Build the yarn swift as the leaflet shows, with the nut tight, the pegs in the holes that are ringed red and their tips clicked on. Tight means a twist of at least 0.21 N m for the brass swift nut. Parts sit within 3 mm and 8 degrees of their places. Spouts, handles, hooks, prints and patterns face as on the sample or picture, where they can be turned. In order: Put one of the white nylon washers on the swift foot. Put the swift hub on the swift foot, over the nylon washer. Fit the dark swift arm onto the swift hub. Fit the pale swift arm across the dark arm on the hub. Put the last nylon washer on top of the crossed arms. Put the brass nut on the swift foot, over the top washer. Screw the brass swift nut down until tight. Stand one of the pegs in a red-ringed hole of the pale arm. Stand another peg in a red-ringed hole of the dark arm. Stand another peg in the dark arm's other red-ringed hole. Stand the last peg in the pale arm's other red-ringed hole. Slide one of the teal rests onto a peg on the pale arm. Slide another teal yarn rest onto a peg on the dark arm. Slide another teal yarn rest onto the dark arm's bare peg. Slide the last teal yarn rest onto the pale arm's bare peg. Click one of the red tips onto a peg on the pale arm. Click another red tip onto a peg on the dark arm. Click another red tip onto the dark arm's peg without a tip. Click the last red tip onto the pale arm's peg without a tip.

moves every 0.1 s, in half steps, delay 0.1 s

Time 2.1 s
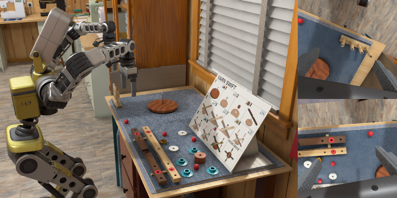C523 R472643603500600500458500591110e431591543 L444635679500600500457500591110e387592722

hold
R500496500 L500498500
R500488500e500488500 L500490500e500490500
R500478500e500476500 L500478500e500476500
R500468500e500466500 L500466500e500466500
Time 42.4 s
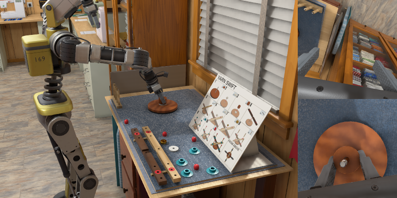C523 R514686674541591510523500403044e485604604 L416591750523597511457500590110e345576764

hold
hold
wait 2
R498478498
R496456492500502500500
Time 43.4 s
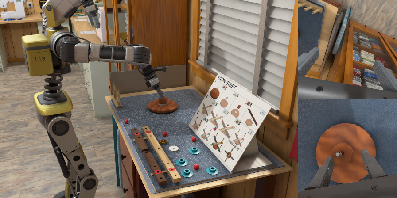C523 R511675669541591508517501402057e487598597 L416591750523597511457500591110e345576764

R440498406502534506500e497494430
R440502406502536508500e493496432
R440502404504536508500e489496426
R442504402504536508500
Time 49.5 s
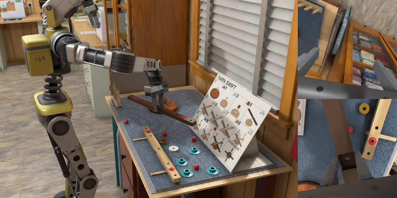C523 R507667607510599490428500431030e473591550 L416591750523597511457500590110e345576764

R503490608500476500500
R499492608500474500500e538498588
R495492608500474500500e532492591
R493492606502476500500
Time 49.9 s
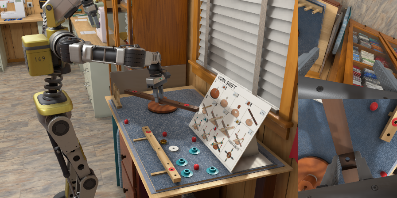C523 R508665631511599492442500419030e483591568 L416591750523597511457500590110e345576764

R491494606502476498500
R491494606500476500500
R490494601500478500500
R492496590502480500500
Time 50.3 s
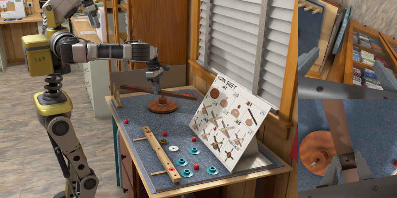C523 R506664654512599494458500409030e487591589 L416591750523597511457500590110e345576764

R495508562502486498500
R497518532
R499514512500498500500
hold
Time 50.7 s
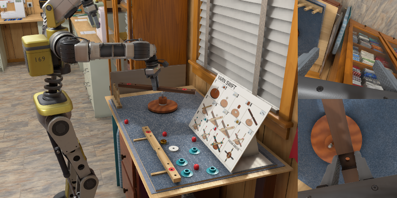C523 R505666668514599496467500405030e487593601 L416591750523597511457500590110e345576764

hold
R500500498
hold
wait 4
R512500505
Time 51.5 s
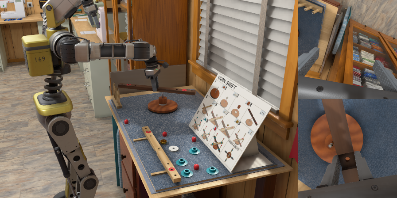C523 R504666668513599496468500405030e487594602 L416591750523597511457500590110e345576764

R522502511
R527504517
R529506517
R529506517
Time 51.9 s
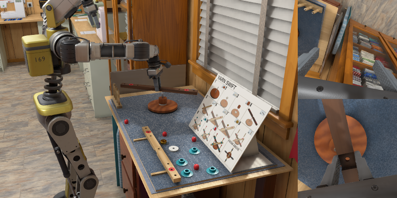C523 R509667671513599496468500405030e486595605 L416591750523597511457500590110e345576764

R525506515
R516510509
R508514504
R504518502
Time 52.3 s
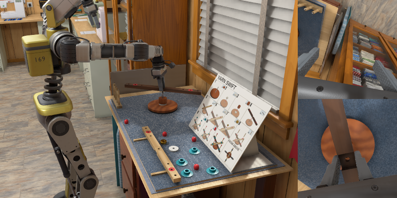C523 R514669673513599496468500405030e485596609 L416591750523597511457500590110e345576764

R500516502
R500512500
hold
hold
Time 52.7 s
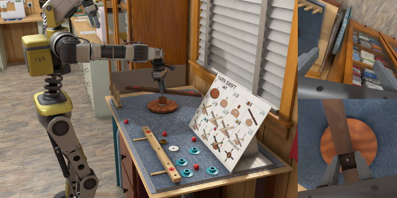C523 R514672674513599496468500405030e485598610 L416591750523597511457500590110e345576764

hold
hold
hold
R500496500
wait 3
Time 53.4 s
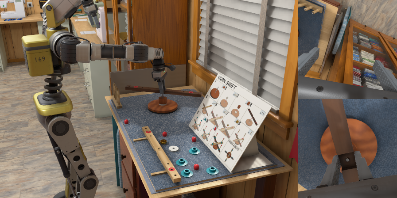C523 R514672674513599496468500405030e485598610 L416591750523597511457500590110e345576764

R500506500
R500512500
R500514500
R500512500
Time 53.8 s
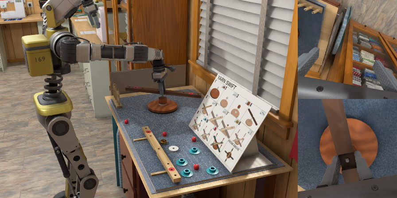C523 R514674674513599496468500405030e485599610 L416591750523597511457500590110e345576764

R500508500
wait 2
R502502498
R504500498
R504500500
R502500504
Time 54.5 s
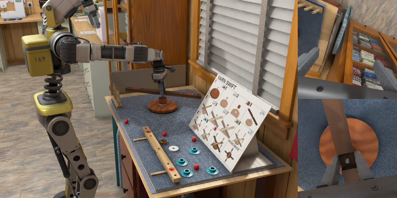C523 R514674674513599496468500405030e484599611 L416592750523597511457500590110e345576764

R500500504
R498500502
R496500500
R494500498
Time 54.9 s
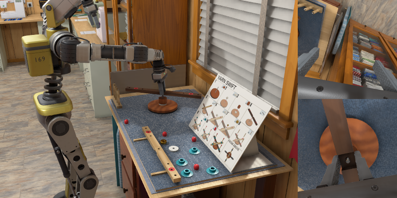C523 R514674674513599495468500405030e484599611 L416591750523597511457500590110e345576764

R498500496
R500500496
R502500496
R504500496
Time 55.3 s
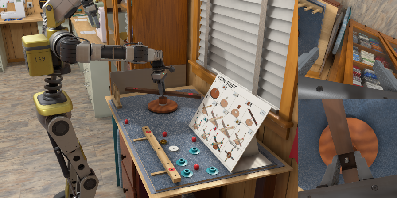C523 R514674674513599496468500405030e485599610 L416591750523597511457500590110e345576764

R506500498
R506500500
R502502500
R500506502
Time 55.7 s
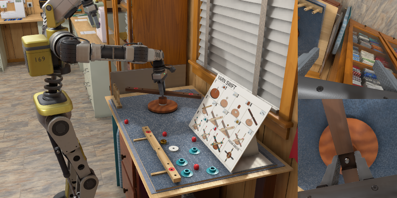C523 R514674674513599496468500405030e484600611 L415591750523597511457500590110e345576764

hold
hold
R500506500500498500500
hold
hold
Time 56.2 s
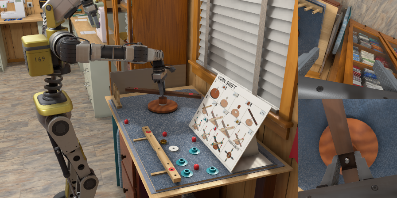C523 R514674674513599496468500405030e484600611 L416591750523597511457500591110e345576764

R502504504
R504500506
R500500506
R498500504
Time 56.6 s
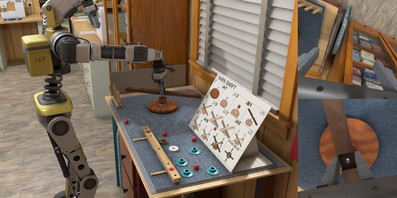C523 R514674674513599495469500405030e484600611 L415591750523597511457500590110e345576764

R496500502
R494500500
R496500496
R500500494
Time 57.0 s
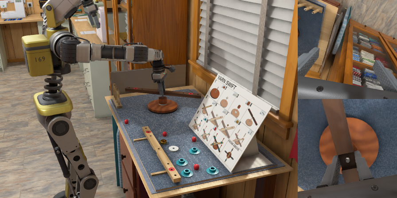C523 R514674674514599496469500405030e484599611 L416591750523597511457500590110e345576764

R502500494
R506500496
R508500498
R506500502
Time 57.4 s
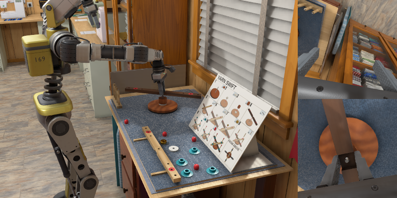C523 R514674674513599496469501405030e485599610 L416591750523597511457500590110e345576764

R506500504
R504500506
R502502502
R500506500
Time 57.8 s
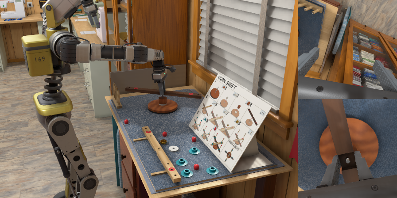C523 R514674674513599495469500405030e484600611 L416591750523597511457500591110e345576764

hold
hold
R500504496
R502500494500502500500
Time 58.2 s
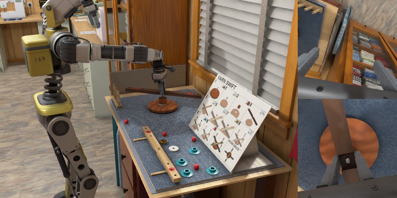C523 R514674674513599496469500405030e484600611 L416591750523597511457500590110e345576764

R502500496
R504500500
R504500502
hold
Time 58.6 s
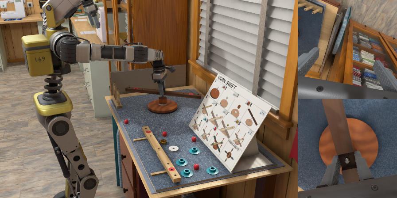C523 R514674674513599496468500405030e484600611 L415591750523597511457500590110e345576764

R502500504
R500500504
R498500500
hold
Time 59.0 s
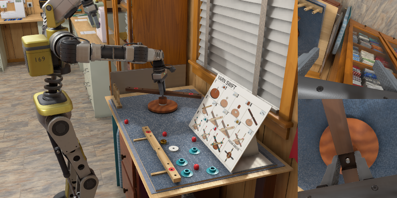C523 R514674674513599495468500405030e484600611 L416591750523597511457500590110e345576764

R498500496
R500500496
R502498496
R504500496
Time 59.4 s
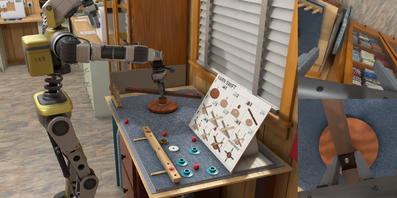C523 R514674674513599496468501405030e485600610 L416591750523597511457500590110e345576764

R502502498
R502504500
hold
hold
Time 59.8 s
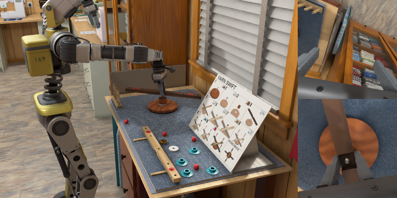C523 R514675674513599496468500405030e484600610 L416591750523597511457500590110e345576764

hold
R502506500
R502512500
R502516500
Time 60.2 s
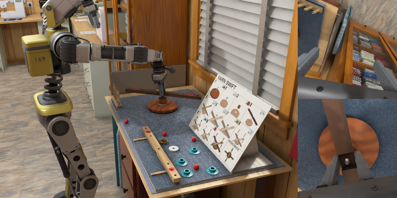C523 R514676674513599496468500405030e484600611 L416591750523597511457500590110e345576764

R502516500
R502516500
R502514500
hold
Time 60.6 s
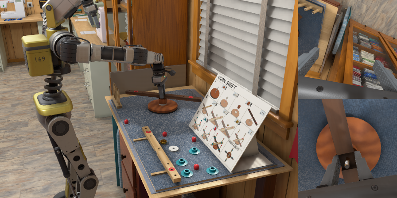C523 R514679674513599496468500405030e484602612 L416591750523597511457500590110e345576764

R502502500
hold
hold
R502500500500500500512
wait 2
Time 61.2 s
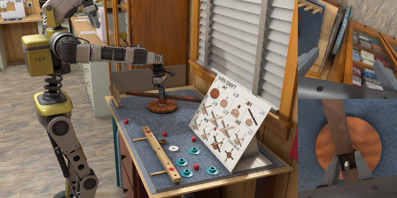C523 R514680674513599496468500405034e484603612 L416591750523597511457500590110e345576764

hold
hold
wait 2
R498478498
R498456494
